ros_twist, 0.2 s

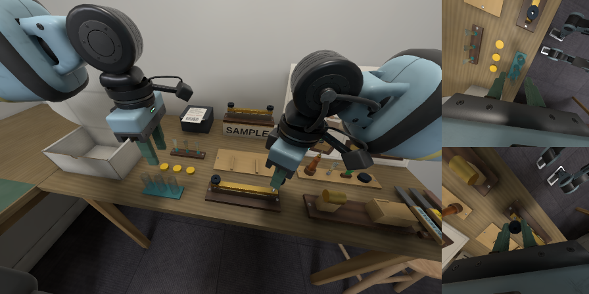R 462 -85 106, 0 0 -100, -86 51 0, 23. L 459 196 148, -1 -1 -100, -99 -12 1, 40. Base. Camera 242 13 381, 74 12 -67, 16 -99 0

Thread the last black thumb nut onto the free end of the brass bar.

right_twist: {linear: {x: 0.006, y: 0.002, z: -0.010}, angular: {x: 0.00, y: 0.00, z: 0.00}}
right_gripper: {position: 0.000}
left_twist: {linear: {x: 0.000, y: 0.000, z: 0.000}, angular: {x: 0.00, y: 0.00, z: 0.00}}
left_gripper: {position: 0.040}
cmd_vel: {linear: {x: 0.000, y: 0.000}, angular: {z: 0.00}}
